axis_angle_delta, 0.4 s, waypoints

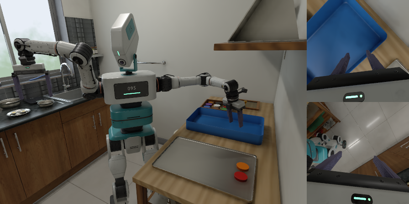R 138 -507 359, 0 0 -100, 0 -100 0, 128. L 316 618 107, -4 28 -96, 99 16 0, 67. Base. Camera 1190 -136 614, -92 23 -32, 26 97 -3

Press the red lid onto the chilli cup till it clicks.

right position: 0.0 0.0 0.0
left position: 13.1 -8.2 -1.1; rotation: -0.02 -0.03 -1.00 9.6
base: 0.0 0.0 0.0
